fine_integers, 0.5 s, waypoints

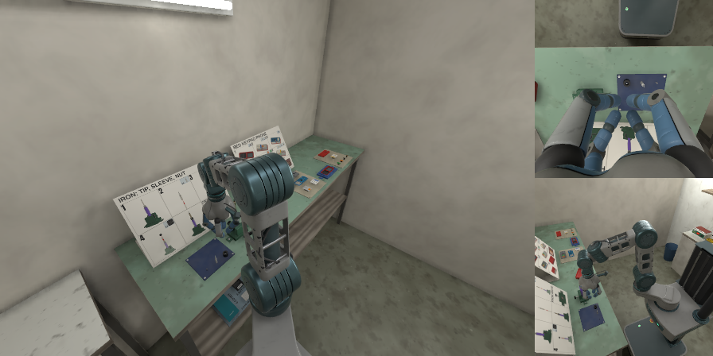R 480 -176 146, 1 0 -100, 68 73 1, 20, tips 0 -20 158, 19 0 157, 0 20 157, -20 0 157. Base. Camera 0 98 733, 56 -61 -56, -74 -68 0
48012,-17630,14564,11529,29144,77,2038,0,-1971,15755,1935,0,15748,0,1967,15731,-2025,0,15713,0,0,0

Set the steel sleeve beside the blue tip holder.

51029,-23677,24335,11557,29196,58,1826,0,-1853,15681,1765,0,15667,0,1795,15651,-1893,0,15631,11,1,3
